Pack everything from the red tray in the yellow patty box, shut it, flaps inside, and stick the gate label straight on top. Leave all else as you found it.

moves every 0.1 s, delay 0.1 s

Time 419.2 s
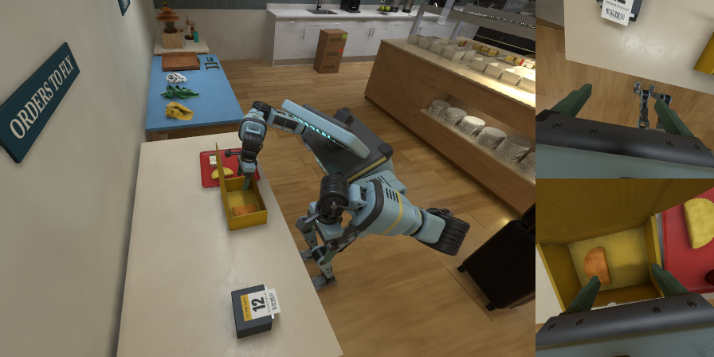C543 R477692457479598493469501595090e497647541 L544656354500600500471500596110e617624343

R487499549500499502500
R486500549499499503500
R485501547499499503500
R483502544499499503500
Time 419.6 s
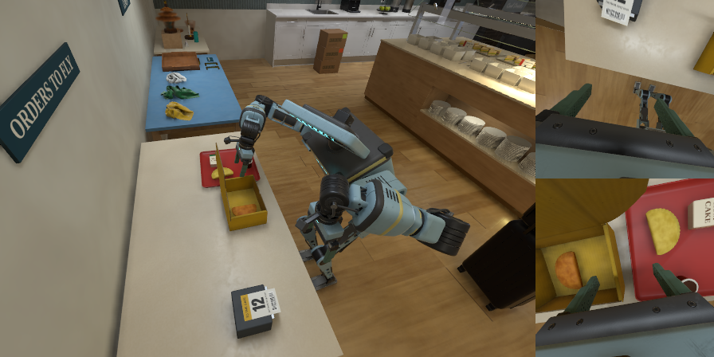C543 R472691479475596491467500594094e501650562 L544656354500600500471500596110e617624343

R477505537499497502500
R471509528500496501500e508509523
R467512518500495501500
R468512510500495501500
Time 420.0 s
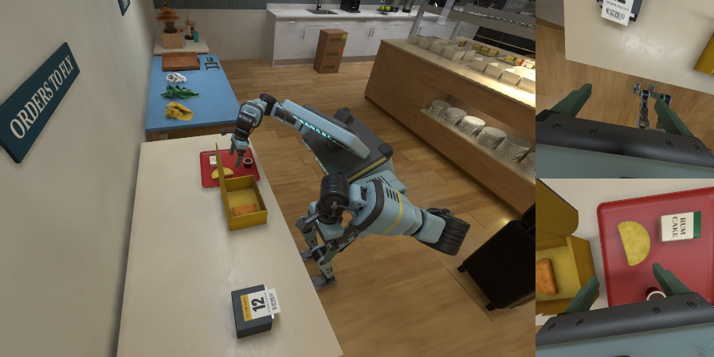C543 R462694495473596489462500593094e505655573 L544656354500600500471500596110e617624343

R476509505500496500500
R485506502500497500500
R493503500
hold
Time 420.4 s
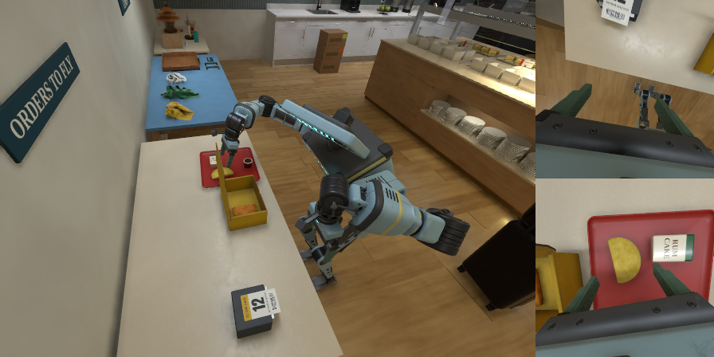C543 R453698497474596487457501590094e504657572 L544656354500600500471500596110e617624343

hold
hold
hold
R498503499501502500497
R495508499501504500496
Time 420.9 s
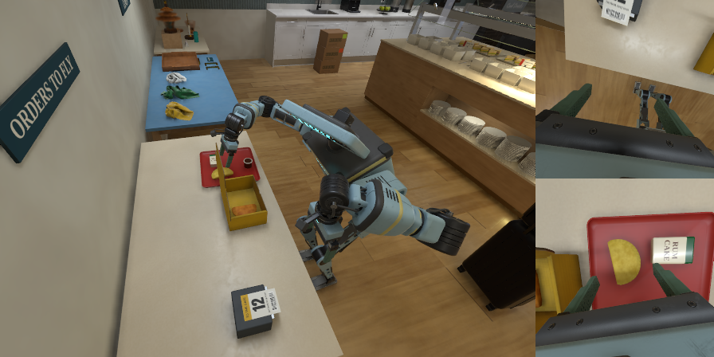C543 R452698497473596488458500591091e503657571 L544656354500600500471500596110e617624343

R493516498500506500497
R491522498500507500500
R491526498500507500497
R494527498500505500500
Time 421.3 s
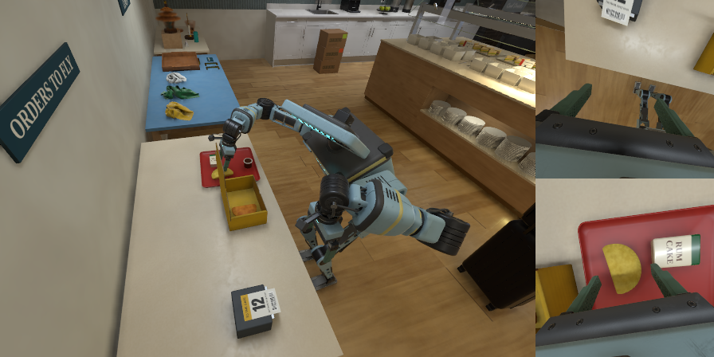C543 R449708496472596491467500594085e502661569 L544656354500600500471500596110e617624343

R497523499500503501500
R499519500e499503500
R500513501e500502500
R500507500
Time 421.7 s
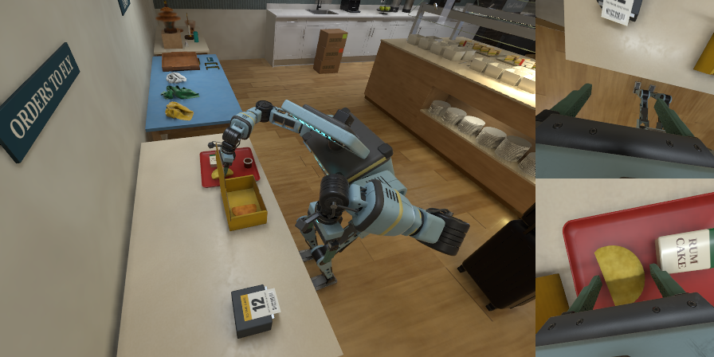C543 R448716496471595492470499595085e501663569 L544656354500600500470500596110e617624344

R500503500
R500502500
hold
R500500500500500500497
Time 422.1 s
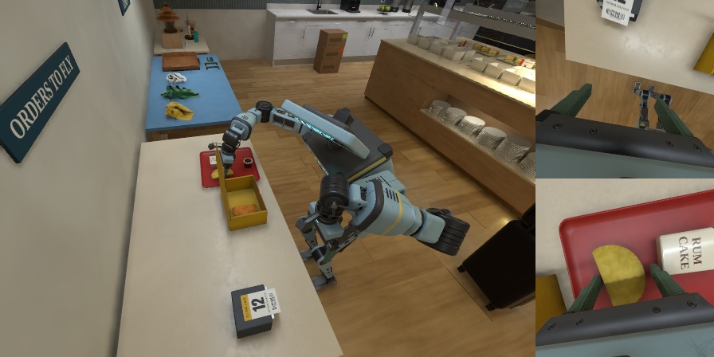C543 R448717496471595491470499595085e501664569 L544656354500600500471500596110e617624344

R500500500500500500496
R500500500500500500497
hold
R500500500500500500497
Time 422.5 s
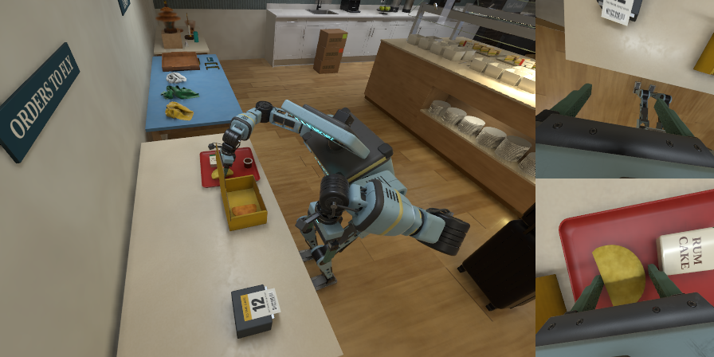C543 R448717496471595491470499595079e501664569 L544656354500600500471500596110e617624344

hold
R500500500500500500497
hold
R500500500500500500497
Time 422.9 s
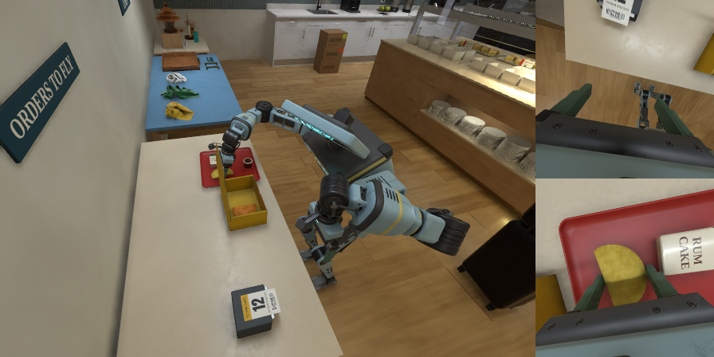C543 R448717496471595491470499595073e501664569 L544656354500600500471500596110e617624344

hold
R500499500500500500497
hold
hold
R500500500
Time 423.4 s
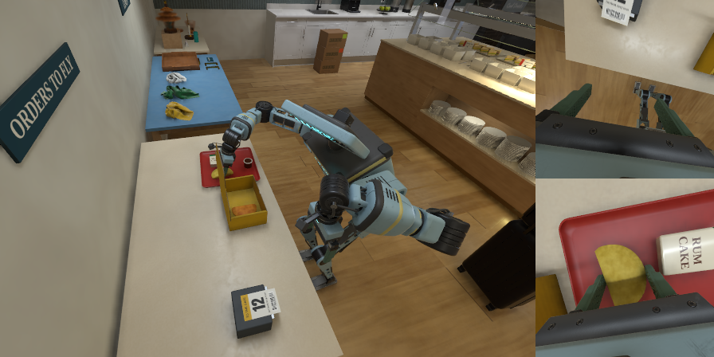C543 R448717496471595492470499595069e501664569 L544656354500600500471500596110e617624344

R500500500500500500497
R500500500500500500496
R500500500500500500508
R500499500500500500508
R501496500
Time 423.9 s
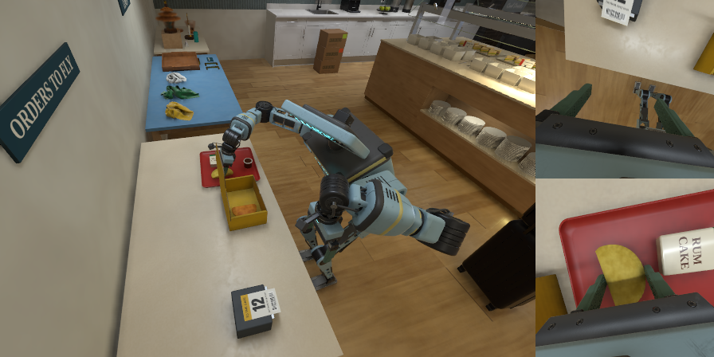C543 R448717496472595492470499595067e501664569 L544656354500600500471500596110e617624344

R502492501
R505485502
R508477502
R514470503499500499500
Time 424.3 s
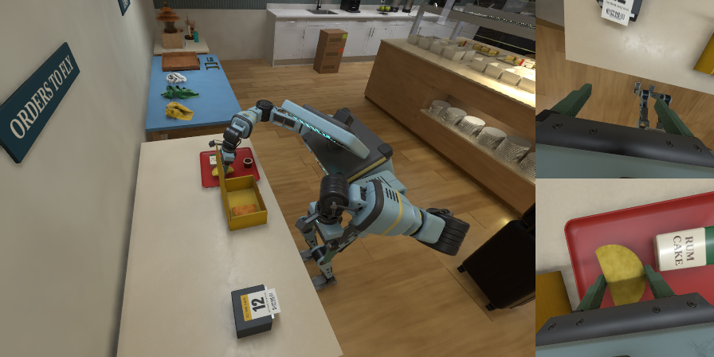C543 R450710497471595491470499595067e502661570 L544656354500600500471500596110e617624344

R520465503
R526465503
R531468501501501500500
R530475494e504484501
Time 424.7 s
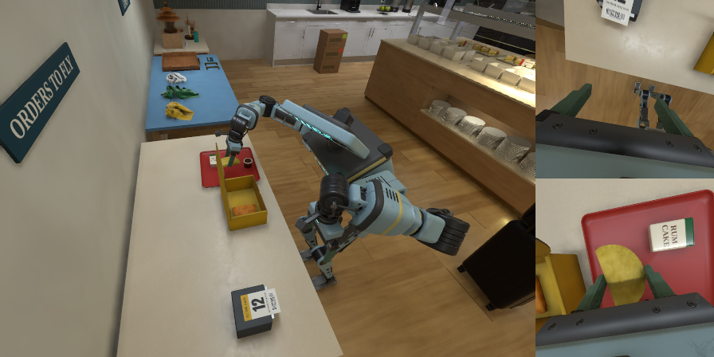C543 R461696497472595491470500595067e505656573 L544656354500600500471500596110e617624344

R527482484
R523490471
R518496461
R515500455
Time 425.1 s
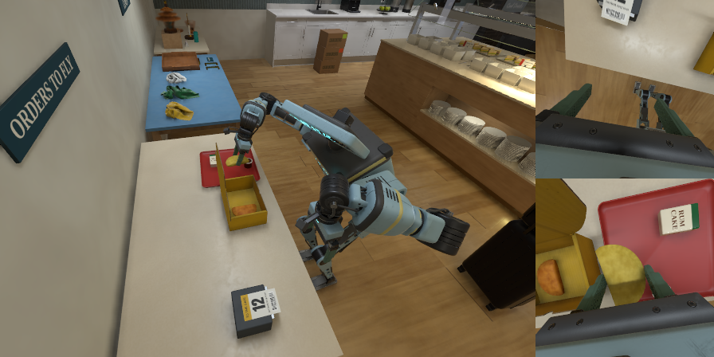C543 R471690485472596492470500596067e502650565 L544656354500600500470500596110e617624344

R513502452e489492458
R513502452e492491457
R513501452e494493455
R513501452e496496454
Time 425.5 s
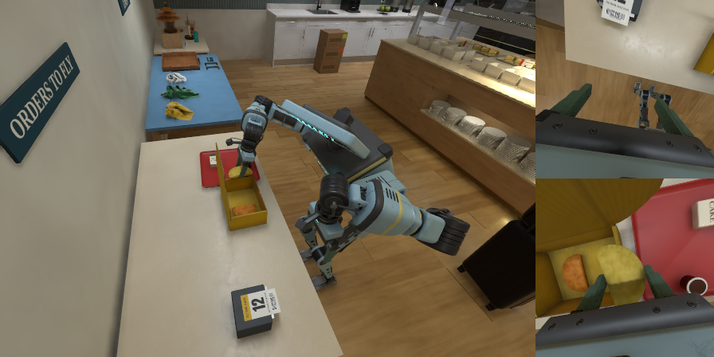C543 R476691464472596492470499596067e497647545 L544656354500600500471500596110e617624344

R513501451e499496454
R513502452e502497454
R513502453e505497455
R512501458
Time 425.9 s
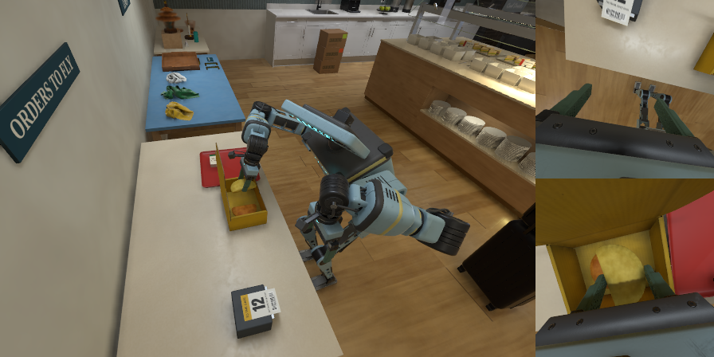C543 R481692442472596492470500596067e497646524 L544656354500600500470500596110e617624344

R510500464
R507500475
R504500485
R502500493
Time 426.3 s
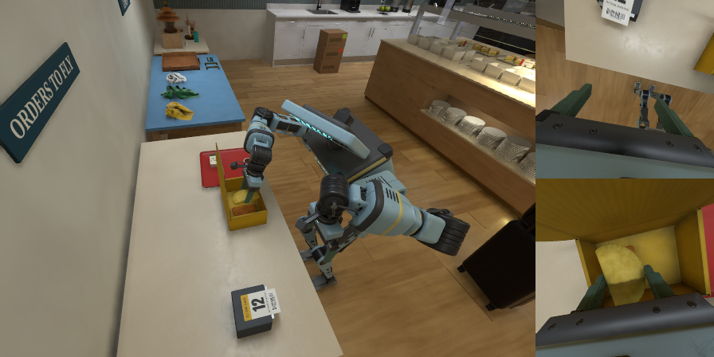C543 R484692430472596492470500596067e499645513 L544656354500600500471500596110e617624344

hold
hold
hold
R500505500500501500500
R500511500
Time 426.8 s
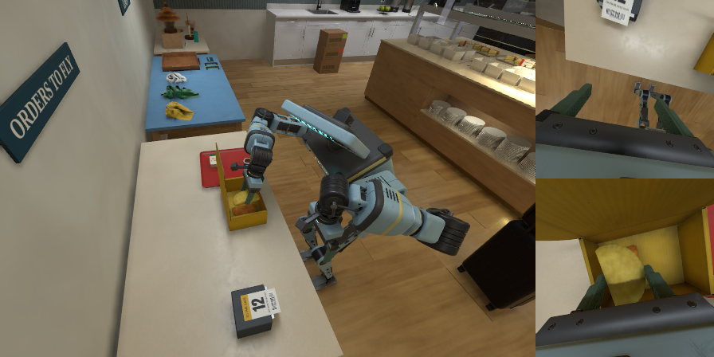C543 R484692430472596491470500596067e499646512 L544656354500600500471500596110e617624344

R500519500
R500526500499500500500
R499530500
R499529501
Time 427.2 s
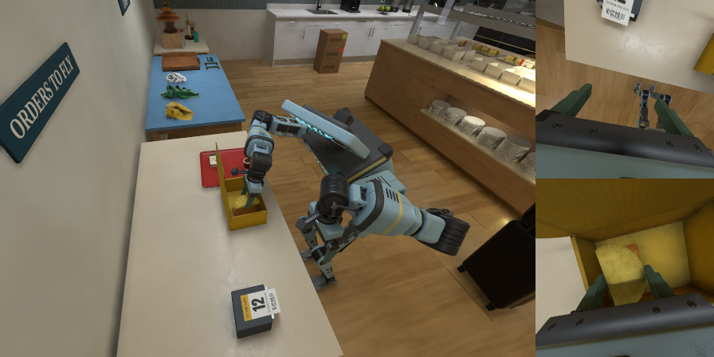C543 R484702430472596491471500596067e497651512 L544656354500600500471500596110e617624343

R500523501
R501516500
R500509500
R500505500500500500517
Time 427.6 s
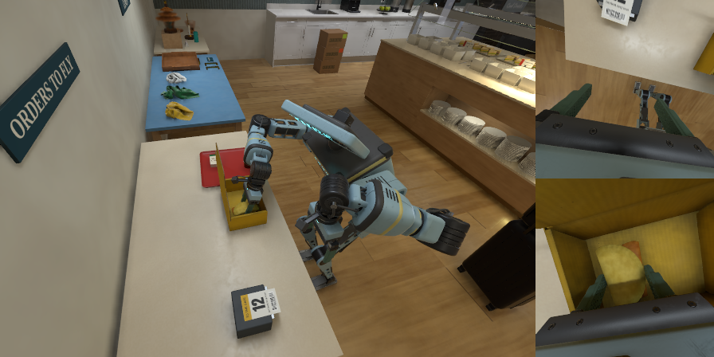C543 R484711430472595491471501596067e497655513 L544656354500600500471500596110e617624343

R500502500
hold
hold
hold
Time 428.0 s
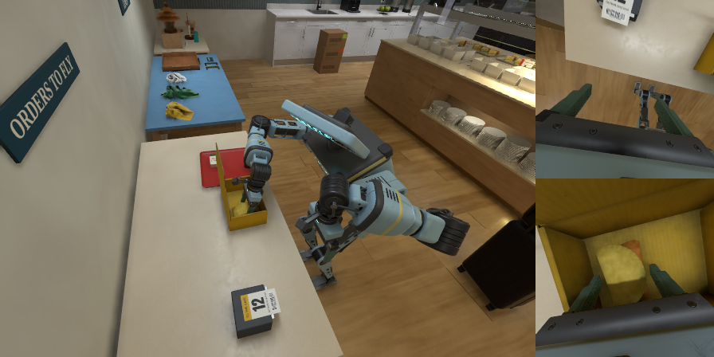C543 R484712430472595491471501596084e496656513 L544656354500600500470500596110e617624343

hold
R500496500
R500490500
R500481500
R500472501
R498466506500501500500
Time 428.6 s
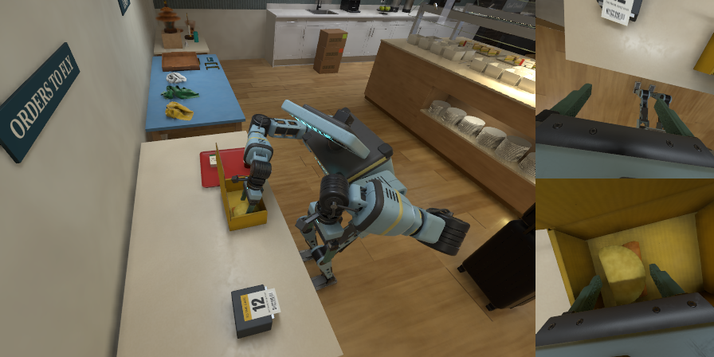C543 R484706430472595491471501596084e497652513 L544656354500600500471500596110e617624344

R497465513
R493472524501502498500
R490482535501503497500e497489530
R488492545501503497500
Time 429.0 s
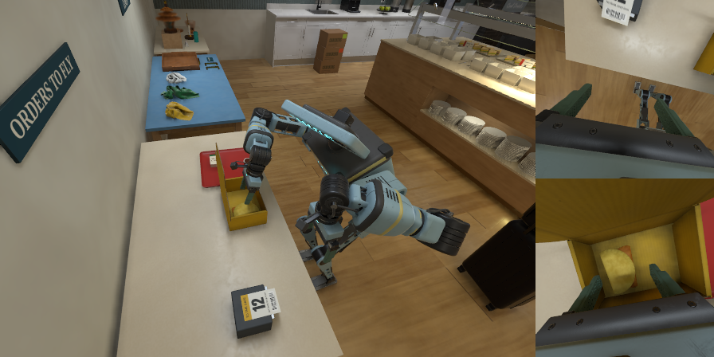C543 R482693438473596492474501596084e497646522 L544656354500600500471500596110e617624343

R487498551501503497500
R485500553501504497500
R485500553501504496500
R486500553501504496500
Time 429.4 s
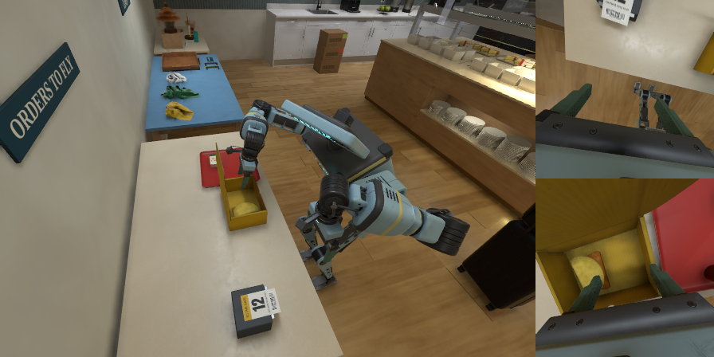C543 R477691461477597494479501598084e497648543 L544656354500600500471500596110e617624343

R485500553501504497500e506505546
R485500553501504497500e509503543
R485499552501504497500
R484500547501508497500
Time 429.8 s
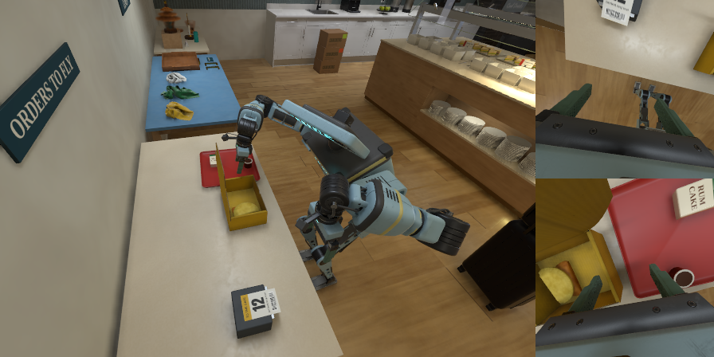C543 R471691484482598496485501599084e501650563 L544656354500600500471500596110e617624343

R483500540501513497500
R481501531501519498500
R479501523501524499500
R477501518500528500500
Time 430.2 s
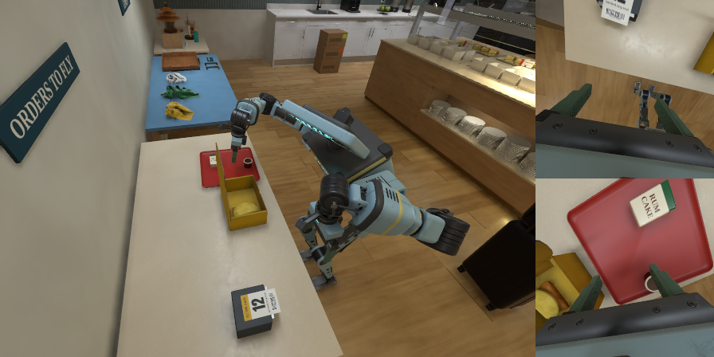C543 R464691501485599501508501600084e504652570 L544656354500600500470500596110e617624343

R477500515500530500500e499497496
R477501514500531500500e498495493
R477501514500531500500
R477503515500531500500
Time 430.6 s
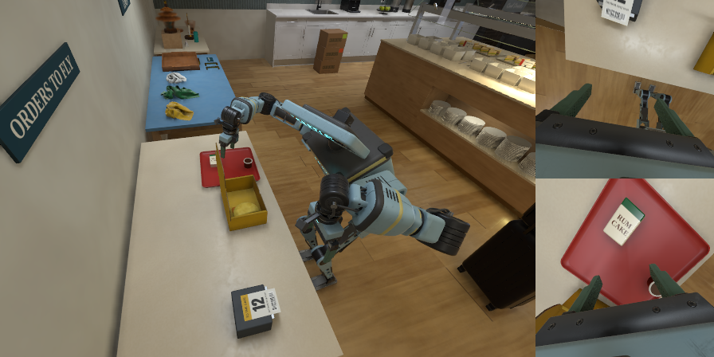C543 R454692508487599507552500586084e503651568 L544656354500600500471500596110e617624343

R477505514500531501500
R476507515501531501500
R476509515500530500500
R478509513500527500500
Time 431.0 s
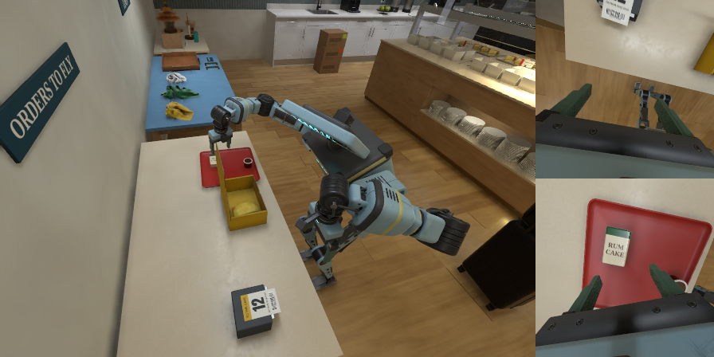C543 R444694515492599513585500552084e501652563 L544656354500600500471500596110e617624343

R481508511500523500500
R486505507500516501500
R492503505500510501500
R496501502500505500500
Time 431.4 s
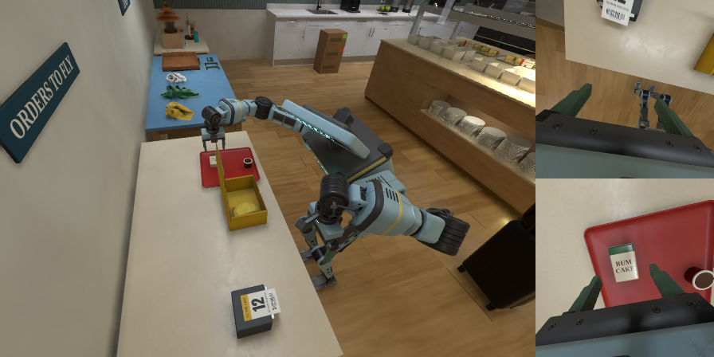C543 R437697520496599515597500523084e499654560 L544656354500600500471500596110e617624343

hold
R500500500
hold
R500501500500500500497
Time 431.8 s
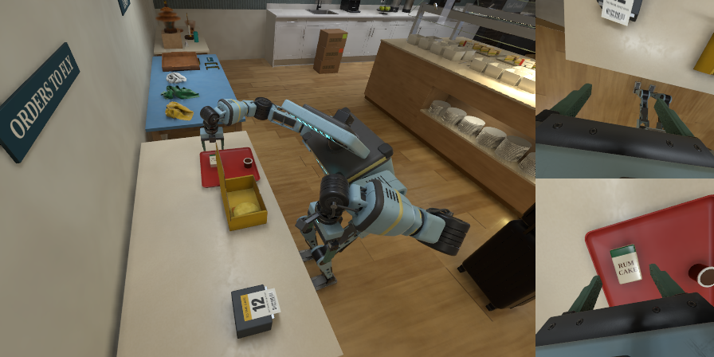C543 R436697520497599515598500521084e499654559 L544656354500600500471500596110e617624343

R500505500500499500496
R501510500500499500497
R501517500500499500500
R501523499500498500497
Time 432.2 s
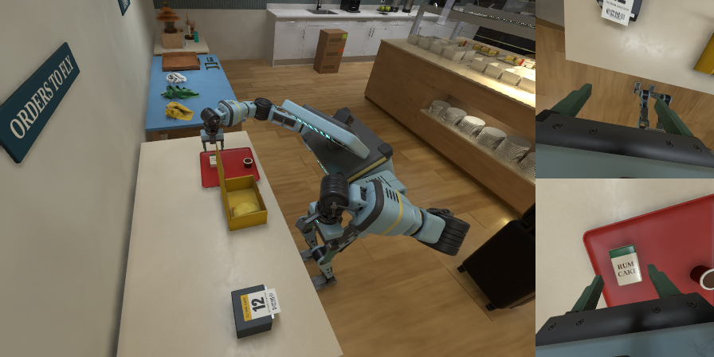C543 R436702520497599515598500522077e499656560 L544656354500600500471500596110e617624343

R501527499e500508504
R501527499
R500523500
R500519500
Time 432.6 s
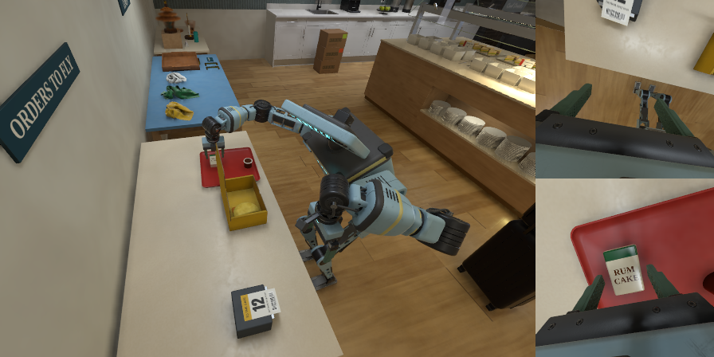C543 R437713520497599515597500523074e498660561 L544656354500600500470500596110e617624343

R500512500
R500508500
hold
R500501500
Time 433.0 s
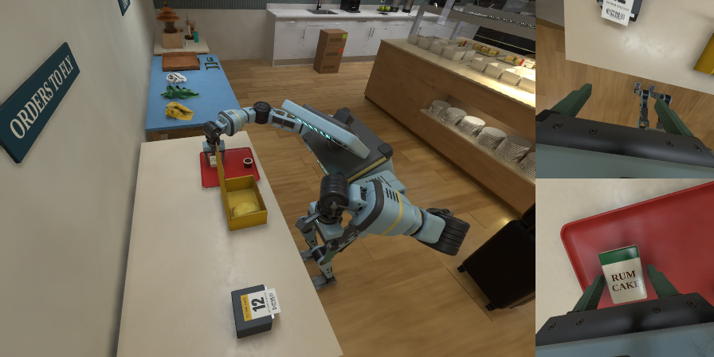C543 R437717520497599515597500523074e498662562 L544656354500600500471500596110e617624343

R500500500500499500497
hold
R500500500500500500497
hold
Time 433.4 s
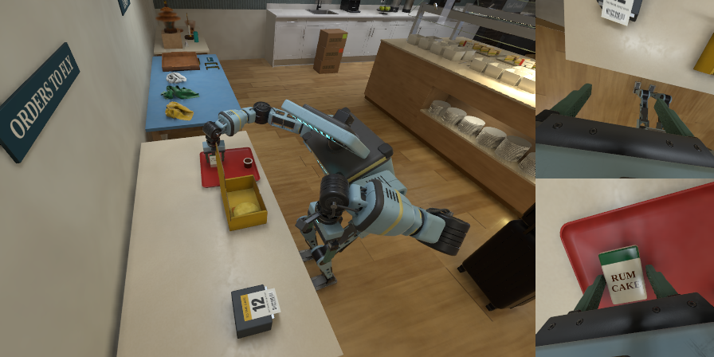C543 R437717520496599515597500524068e498662562 L544656354500600500471500596110e617624343

R500499500500500500497
hold
R500500500500500500497
hold
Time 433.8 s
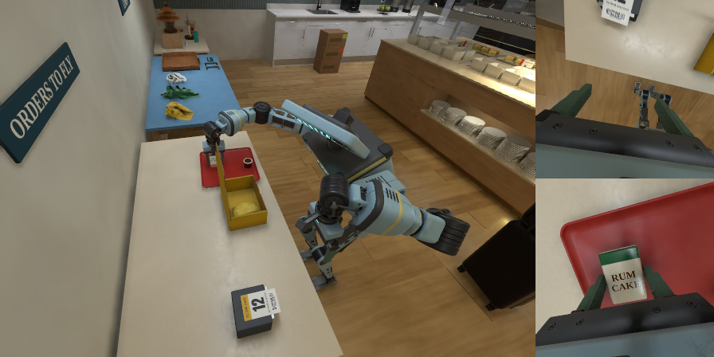C543 R437717520496599515597500524062e498662562 L544656354500600500471500596110e617624343

R500500500500500500497
hold
R500500500500500500497
hold
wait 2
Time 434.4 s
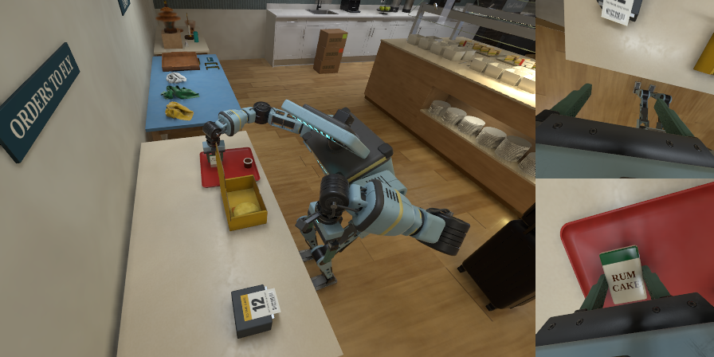C543 R437717520496599515597500524058e498662562 L544656354500600500471500596110e617624343

R500496500
R500491500500500500497
R502484498500498500496
R504478497500495500508
R509472495500489500500
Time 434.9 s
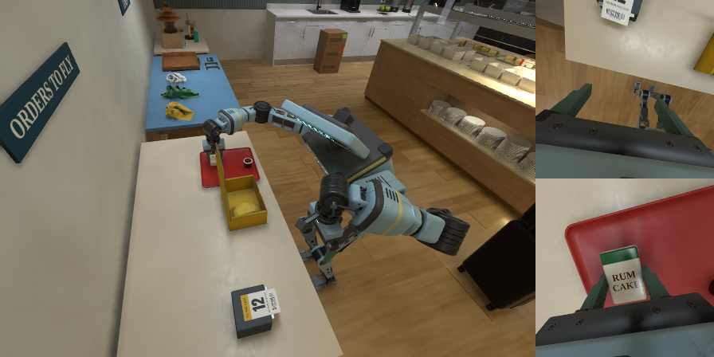C543 R437712520496599514597500526057e499659562 L544656354500600500471500596110e617624343

R513469493500484500508
R518470489500478500500
R521473487500473500500
R522479487500471500500
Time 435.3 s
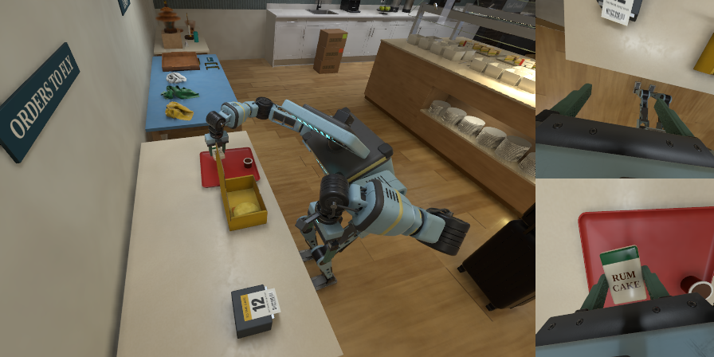C543 R443699515492599513585500552057e501654565 L544656354500600500471500596110e617624343

R522485487500471500500e506491509
R521490486500471500500
R522494486500471499500
R522496486501472499500
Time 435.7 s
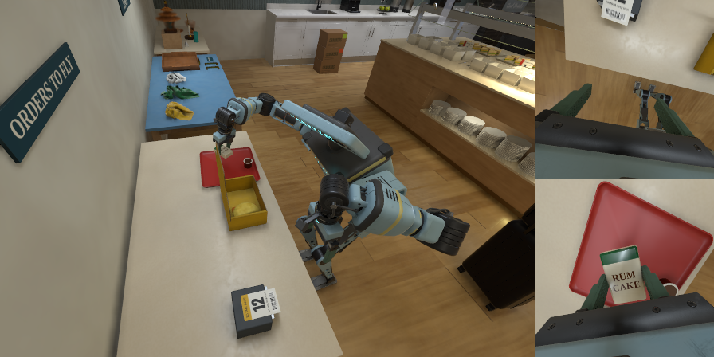C543 R453693509487599508554501584057e503652568 L544656354500600500470500596110e617624344

R522496486500472500500
R522495486500471500500
R522496484500472500500
R519497479500476500500
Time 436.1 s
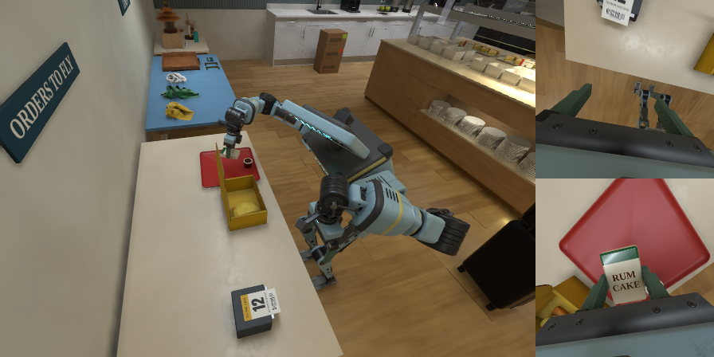C543 R462691502485599502513500599057e504652570 L544656354500600500471500596110e617624344

R516498472500480499500e495496486
R512500464500485499500e492494476
R508501457500490500500e490493467
R506502451500493500500
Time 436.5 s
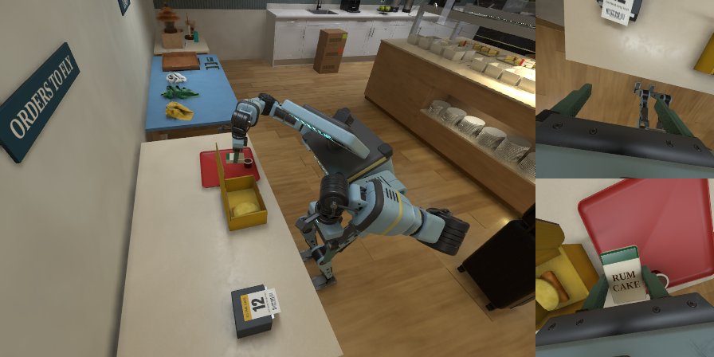C543 R468690489486599498485500599057e500650560 L544656354500600500471500596110e617624344

R505502449500495500500
R504502449500495501500
R504502450499495501500
R504502455499496500500
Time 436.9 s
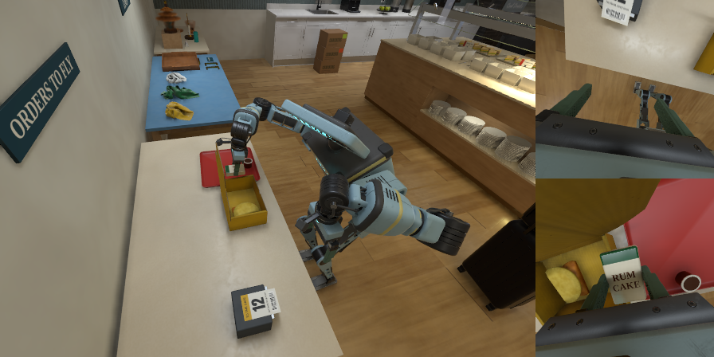C543 R469691466486599497476500597057e496649540 L544656354500600500471500596110e617624343

R503501461500496500500
R503501472
R502501483e502498484
R501500493499499500500e501498494
